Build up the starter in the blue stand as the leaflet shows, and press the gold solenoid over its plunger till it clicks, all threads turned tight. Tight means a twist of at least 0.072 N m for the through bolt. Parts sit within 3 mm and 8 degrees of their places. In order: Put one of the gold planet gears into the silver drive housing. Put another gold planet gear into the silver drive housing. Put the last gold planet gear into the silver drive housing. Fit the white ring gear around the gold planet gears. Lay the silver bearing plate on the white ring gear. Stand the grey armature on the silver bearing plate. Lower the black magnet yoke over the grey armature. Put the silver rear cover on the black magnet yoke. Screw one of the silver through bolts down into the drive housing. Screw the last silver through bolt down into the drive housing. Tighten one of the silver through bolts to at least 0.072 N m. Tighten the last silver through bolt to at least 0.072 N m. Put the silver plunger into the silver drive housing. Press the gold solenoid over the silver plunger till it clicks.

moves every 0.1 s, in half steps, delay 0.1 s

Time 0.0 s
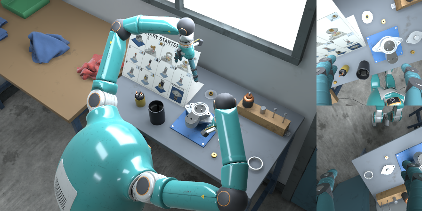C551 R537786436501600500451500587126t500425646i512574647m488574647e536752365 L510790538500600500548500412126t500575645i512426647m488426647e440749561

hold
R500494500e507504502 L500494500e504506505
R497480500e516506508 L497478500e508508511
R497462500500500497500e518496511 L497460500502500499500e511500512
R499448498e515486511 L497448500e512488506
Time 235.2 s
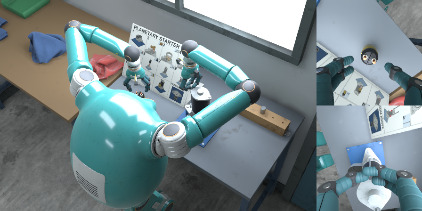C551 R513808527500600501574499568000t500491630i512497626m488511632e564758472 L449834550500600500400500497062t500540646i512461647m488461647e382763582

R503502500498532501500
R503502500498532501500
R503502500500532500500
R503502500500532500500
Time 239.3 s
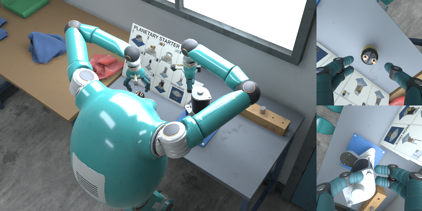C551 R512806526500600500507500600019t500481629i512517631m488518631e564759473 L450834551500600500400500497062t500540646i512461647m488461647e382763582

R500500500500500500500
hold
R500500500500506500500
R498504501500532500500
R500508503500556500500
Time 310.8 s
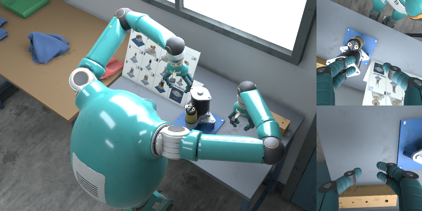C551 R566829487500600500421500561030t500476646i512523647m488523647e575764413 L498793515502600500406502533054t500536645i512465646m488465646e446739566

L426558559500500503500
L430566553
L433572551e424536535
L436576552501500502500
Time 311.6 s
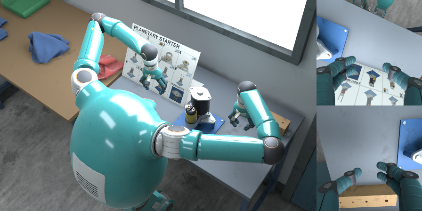C551 R566829487500600500421500561030t500476646i512523647m488523647e575764413 L470821537501600500406501533054t500536645i512465646m488465646e412755583

L484524512
L494508505
hold
hold
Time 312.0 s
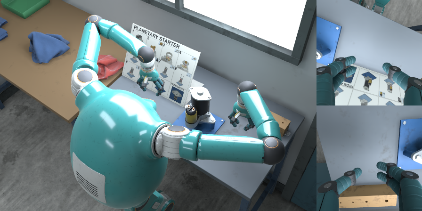C551 R566829487500600500421500561030t500476646i512523647m488523647e575764413 L467825539500600500406500533054t500536645i512465646m488465646e407759584

hold
hold
hold
hold
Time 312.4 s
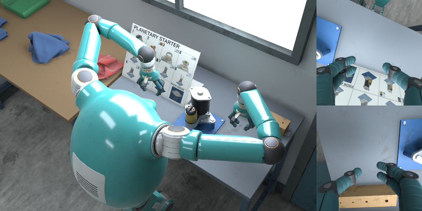C551 R566829487500600500421500561030t500476646i512523647m488523647e575764413 L467825539500600500406500533054t500536645i512465646m488465646e407759584

hold
hold
hold
hold
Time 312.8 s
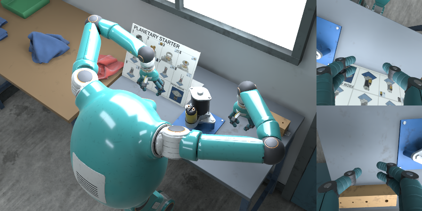C551 R566829487500600500421500561030t500476646i512523647m488523647e575764413 L467825539500600500406500533054t500536645i512465646m488465646e407759584

done
